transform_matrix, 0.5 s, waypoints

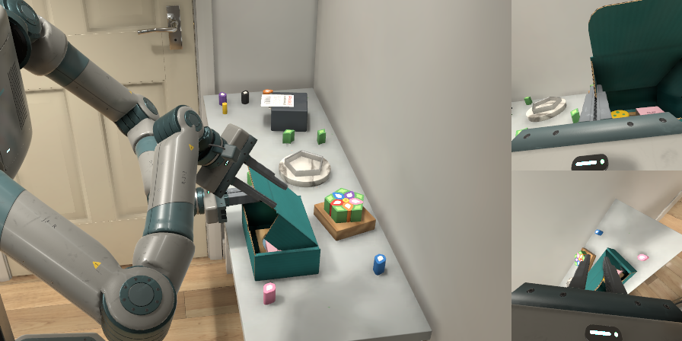R 636 -75 1028, 67 21 -71, -55 -50 -67, 30. L 645 124 885, 99 13 3, 13 -99 1, 2. Base. Camera 562 -1091 1777, 3 83 -56, 100 -4 0
right matrix: 0.493 -0.549 0.675 0.636 -0.842 -0.496 0.211 -0.075 0.219 -0.672 -0.707 1.028; gripper: 0.030
left matrix: -0.031 0.131 0.991 0.645 0.009 -0.991 0.131 0.124 0.999 0.013 0.029 0.885; gripper: 0.002
base: 0.000 0.000 0.000

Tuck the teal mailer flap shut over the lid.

right matrix: 0.418 -0.767 0.486 0.637 -0.886 -0.229 0.402 0.011 -0.198 -0.599 -0.776 1.036
left matrix: -0.034 0.129 0.991 0.645 0.013 -0.991 0.130 0.124 0.999 0.017 0.032 0.885; gripper: 0.000
